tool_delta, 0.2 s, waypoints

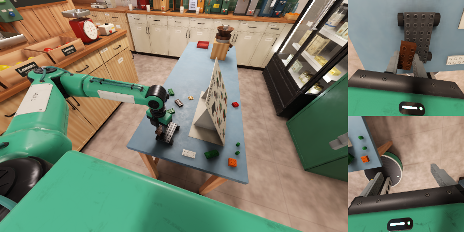R 506 298 130, 0 100 0, 95 0 -30, 110. L -67 498 336, 0 100 0, 85 0 -52, 30. Base. Head 17 50. Camera 570, 0 76 64, 100 0 0

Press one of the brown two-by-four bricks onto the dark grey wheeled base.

R500500500500500500500 L493511505500500485489 B500500500
